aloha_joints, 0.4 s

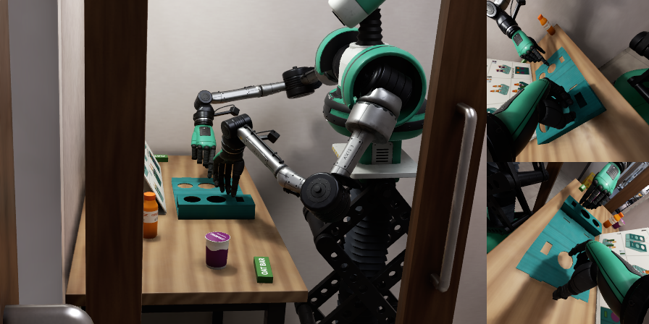R joints 37 62 -46 89 103 -75 -83, 423 -287 43, -1 -1 -100, -7 100 -1, 59, tips 15 -3 125, 16 97 126, 6 44 74, -10 40 66, -22 40 59. L joints 30 26 -46 114 54 -83 -28, 358 -4 74, 0 9 -100, -9 99 9, 14, tips 15 -32 124, 21 -61 125, 4 -62 125, -12 -62 121, -28 -65 109. Torso joints 298. Base. Camera 466 1771 699, -7 -95 -29, -100 6 6
[0.525, 0.457, -0.799, 1.998, 0.943, -1.441, -0.493, 0.15, 0.015, -0.032, 0.124, 0.021, -0.061, 0.125, 0.004, -0.062, 0.125, -0.012, -0.062, 0.121, -0.028, -0.065, 0.109, 0.650, 1.080, -0.794, 1.558, 1.804, -1.303, -1.443, 0.61, 0.015, -0.003, 0.125, 0.016, 0.097, 0.126, 0.006, 0.044, 0.074, -0.010, 0.040, 0.066, -0.022, 0.040, 0.059, 0.298, 0.000, 0.000, 0.000]

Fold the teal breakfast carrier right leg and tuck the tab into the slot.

[0.525, 0.457, -0.799, 1.998, 0.943, -1.441, -0.493, 0.15, 0.015, -0.032, 0.124, 0.021, -0.061, 0.125, 0.004, -0.062, 0.126, -0.012, -0.062, 0.121, -0.028, -0.065, 0.109, 0.644, 1.078, -0.793, 1.538, 1.806, -1.303, -1.466, 0.53, 0.015, 0.002, 0.125, 0.016, 0.090, 0.125, 0.006, 0.044, 0.075, -0.010, 0.040, 0.067, -0.022, 0.040, 0.059, 0.298, 0.000, 0.000, 0.000]
